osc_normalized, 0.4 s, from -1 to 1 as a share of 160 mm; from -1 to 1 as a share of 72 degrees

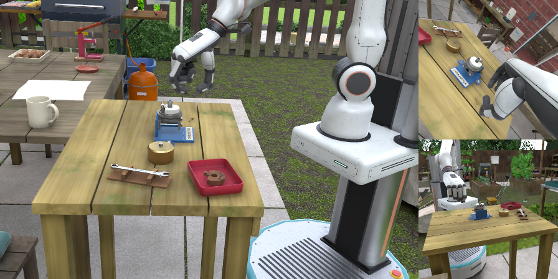R 495 -242 91, 2 1 -100, 99 -16 1, 14, tips 24 40 155, 25 88 157, 9 62 105, -14 57 94, -30 55 84. Base. Camera 1139 784 477, -53 -75 -40, -83 55 6

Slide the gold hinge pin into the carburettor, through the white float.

[-0.098, -0.059, -0.166, 0.004, 0.009, -0.239, 0.82, -0.001, -0.005, -0.001, 0.007, -0.020, 0.002, 0.000, 0.000, 0.000, 0.000, 0.000, 0.000, 0.000, 0.000, 0.000, 0.000, 0.000, 0.000]
